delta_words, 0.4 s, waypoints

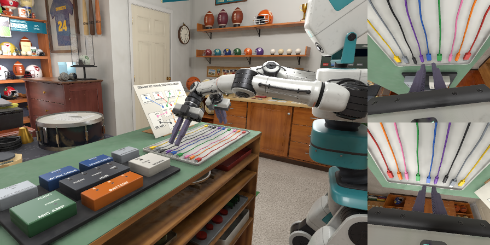R 231 324 1394, 31 80 50, -83 -3 56, 17. L -36 324 995, -40 80 -44, 83 11 -54, 20. Base. Camera 380, 0 23 97, 100 -1 0

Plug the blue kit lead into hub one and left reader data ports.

R down 2 tipaway 0 L down 2 tipaway 0 B500500500
